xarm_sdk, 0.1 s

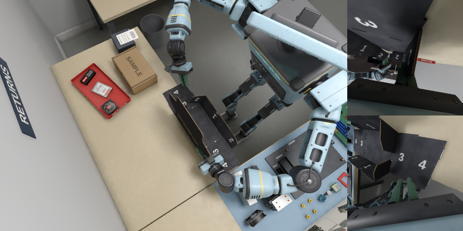R 440 -210 887, 4 56 -83, 50 -73 -47, 12. L 565 133 886, 1 -93 -37, 100 2 -1, 2. Base. Camera 789 270 1958, -18 -31 -94, -87 50 0
right.set_servo_cartesian([440.3, -210.4, 886.7, -150.6, -17.9, 24.8])
right.set_gripper_position(93)
left.set_servo_cartesian([565.0, 132.5, 885.8, -179.2, 68.0, 91.6])
left.set_gripper_position(18)
base.move(0.0, 0.0, 0.0)

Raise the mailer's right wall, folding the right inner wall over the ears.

right.set_servo_cartesian([411.8, -233.5, 881.4, -157.0, -26.1, 44.8])
right.set_gripper_position(403)
left.set_servo_cartesian([565.0, 132.8, 884.1, -180.0, 67.7, 90.9])
left.set_gripper_position(0)
base.move(-0.2, 0.0, 0.0)
